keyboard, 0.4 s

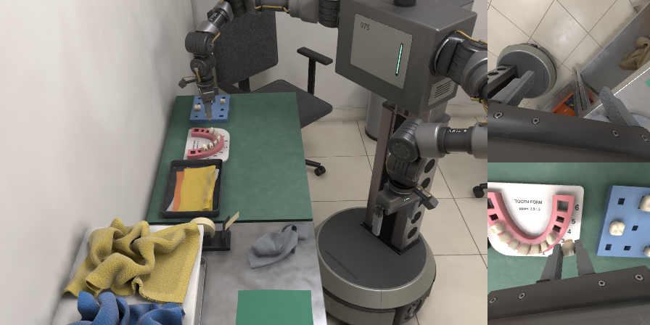R -183 991 1545, 0 100 1, -25 -1 97, 21. L 361 948 894, 0 100 1, -89 0 -45, 108. Base. Camera 1096, -3 63 78, 100 5 0

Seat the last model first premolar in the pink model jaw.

R> a7 f2 s18 e16 x21
